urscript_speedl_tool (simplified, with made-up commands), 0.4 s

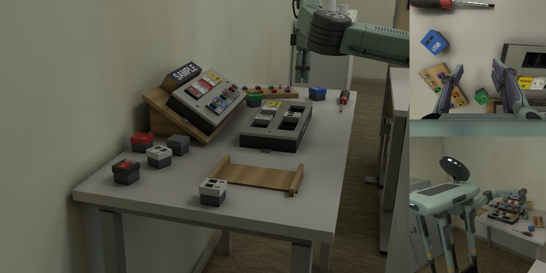R 321 353 1510, 0 100 -1, -29 -1 -96, 60. Base. Camera 464, -1 35 94, 100 1 0

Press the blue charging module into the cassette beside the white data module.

speedl(in_tool([0.067, -0.217, 0.021, 0.00, 0.01, 1.68]), a=5)
rq_move(127)
set_base([0.000, 0.000, 0.000])
